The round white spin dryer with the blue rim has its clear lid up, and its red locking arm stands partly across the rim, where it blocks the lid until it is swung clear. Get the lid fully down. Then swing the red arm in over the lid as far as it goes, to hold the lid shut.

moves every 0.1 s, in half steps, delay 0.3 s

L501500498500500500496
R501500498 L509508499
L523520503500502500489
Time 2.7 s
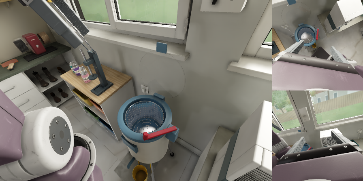C543 R500524188557512581582501442110e427478171 L460528334542591500518492402110e448475273

L535538510500504500500
L541560517500506500491
L539580521500508500500
L536594522502508501491
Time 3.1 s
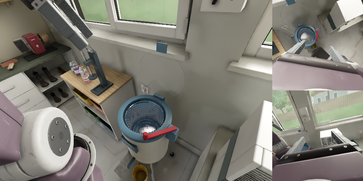C543 R500524188557512581582501442110e427478171 L462530334542591500518492402099e448475273

L533602518503508499500
L531604513503506499492
L527606507503506499500
L524606504504506500491
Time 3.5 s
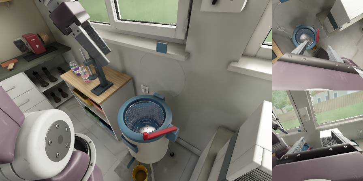C543 R500524188557512581582501442110e427478171 L471549339542591497512491401081e447475277

L522608499504506500500
L519608495504508500491
L518608493504508500500
L516606487504506500493
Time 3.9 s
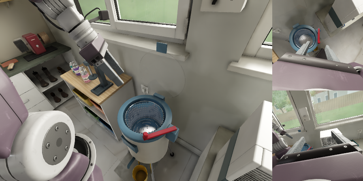C543 R500524188557512581582501442110e427478171 L477571340542591496507493400064e448477287

L514606482504506500500
L513606479504506500500
L513606475504506500500
L512606472504506500500
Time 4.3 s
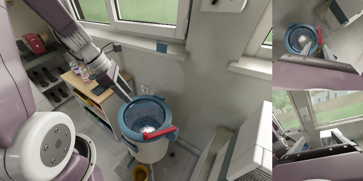C543 R500524188557512581582501442110e427478171 L481594338542590495501494400048e449481301

L512604471506506500500
L511602470506506500500
L510592472504504500500
L512578477504504500500
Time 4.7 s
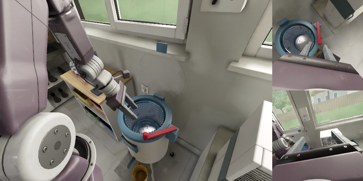C543 R500524188557512581582501442110e427478171 L484617333542590495496496400048e453492319

L511560485504504502500
L510542491504502502500
L509522495
L503508497
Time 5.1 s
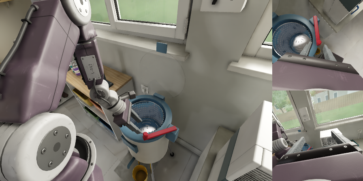C543 R500524189557512581582501442110e427478171 L486634328543590495492498400048e457509333

L501500498
hold
hold
hold
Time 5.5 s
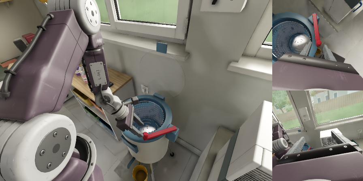C543 R500524188557512581582501442110e427478171 L488640327542591496491500400048e460515336

hold
L501496498
hold
L501498498500502500500
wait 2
L506514496
